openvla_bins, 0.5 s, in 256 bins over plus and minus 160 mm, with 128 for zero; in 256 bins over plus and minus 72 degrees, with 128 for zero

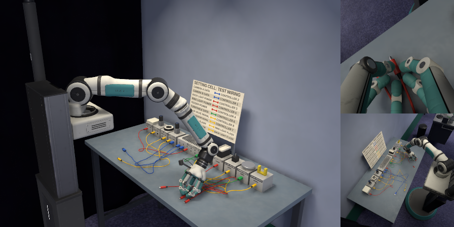R 78 393 1573, -49 86 -14, 57 44 70, 20, tips 0 -20 147, 19 -6 146, 11 13 145, -11 13 145, -19 -6 146. Base. Camera 1748, 0 -94 -34

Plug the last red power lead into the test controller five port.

128 129 129 127 128 128 19 128 134 129 123 129 128 125 123 128 131 124 128 133 129 128 128 128 128
